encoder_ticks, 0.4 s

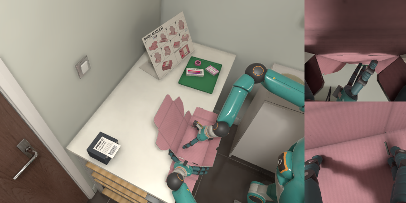R joints 117 39 -108 103 -120 66 19, 560 -57 819, 51 -9 -85, -14 -99 3, 126, tips 0 -74 146, 12 74 147, -12 73 147. L joints 63 49 -41 84 -73 64 23, 527 69 807, -5 -78 -62, 100 -8 1, 126, tips 0 102 125, 12 -102 129, -12 -100 130. Torso joints 421. Base. Camera 488 572 1880, 28 -55 -78, -89 -45 0
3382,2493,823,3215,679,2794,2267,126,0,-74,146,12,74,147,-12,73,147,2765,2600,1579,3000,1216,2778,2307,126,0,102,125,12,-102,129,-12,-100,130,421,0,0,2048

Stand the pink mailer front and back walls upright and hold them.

3372,2476,817,3196,687,2799,2271,116,0,-68,149,12,74,146,-12,64,150,2757,2606,1571,3037,1188,2737,2365,126,0,108,119,12,-102,129,-12,-103,127,421,0,0,2048
